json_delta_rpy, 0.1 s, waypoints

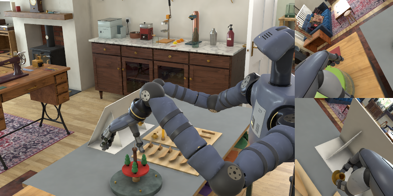R 595 -518 157, 0 0 -100, 99 -14 0, 7, tips 15 29 124, 16 58 126, 7 45 62, -10 42 56, -22 41 51. L 610 225 392, 0 0 -100, -94 34 0, 96, tips 15 12 123, 21 -106 124, 4 -106 125, -13 -107 122, -28 -104 102. Base. Camera 511 1236 930, 2 -94 -35, -100 -1 -3

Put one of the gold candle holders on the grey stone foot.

{"right": {"position": {"x": 39.5, "y": 81.5, "z": 27.1}, "rotation": {"roll": 0.1, "pitch": 0.1, "yaw": -2.3}, "grip": 0.00, "thumb": {"thumb_x": 1.5, "thumb_y": 16.0, "thumb_z": -4.7}, "index": {"index_x": 2.6, "index_y": -15.3, "index_z": -5.3}, "middle": {"middle_x": 0.0, "middle_y": 0.0, "middle_z": -0.2}, "ring": {"ring_x": -0.1, "ring_y": 0.7, "ring_z": -0.7}, "little": {"little_x": 0.1, "little_y": 0.7, "little_z": 0.1}}, "left": {"position": {"x": -0.2, "y": 0.3, "z": 0.0}, "rotation": {"roll": -0.1, "pitch": 0.0, "yaw": 0.0}}, "base": {"forward": 0.2, "left": -0.1, "turn_left": 0.0}}
